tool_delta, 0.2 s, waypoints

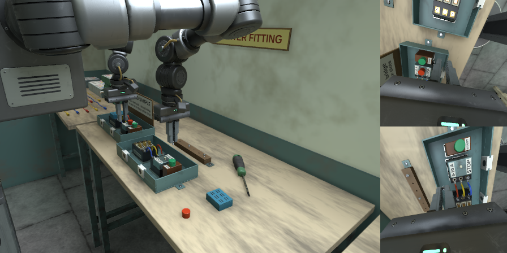R -52 349 779, 1 100 0, -81 1 -59, 8. L -256 335 935, 0 100 0, -81 1 -59, 13. Camera 1272, 1 36 93, 100 -2 0

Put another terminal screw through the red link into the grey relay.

R498529514499500500492 L500500500
